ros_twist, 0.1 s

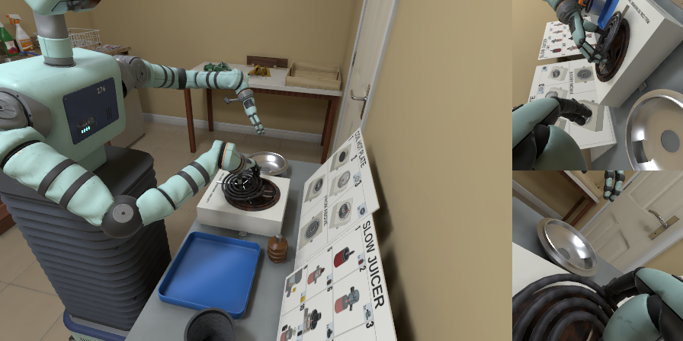R 508 129 862, 7 16 -98, 46 87 18, 56, tips 12 5 105, 17 78 107, 4 69 105. L 479 398 935, 41 13 -90, -41 91 -6, 81, tips 13 22 97, 18 -100 98, 3 -100 99. Camera 679 -607 1398, -16 82 -55, 98 22 3

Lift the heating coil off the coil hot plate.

right_twist: {linear: {x: 0.003, y: -0.006, z: 0.138}, angular: {x: 0.00, y: 0.00, z: 0.00}}
right_gripper: {position: 0.041}
right_thumb: {thumb_x: 0.000, thumb_y: 0.000, thumb_z: 0.000}
right_index: {index_x: 0.000, index_y: 0.000, index_z: 0.000}
right_middle: {middle_x: 0.000, middle_y: 0.000, middle_z: 0.000}
left_twist: {linear: {x: 0.000, y: 0.000, z: 0.000}, angular: {x: 0.00, y: 0.00, z: 0.00}}
left_gripper: {position: 0.081}
left_thumb: {thumb_x: 0.000, thumb_y: 0.000, thumb_z: 0.000}
left_index: {index_x: 0.000, index_y: 0.000, index_z: 0.000}
left_middle: {middle_x: 0.000, middle_y: 0.000, middle_z: 0.000}
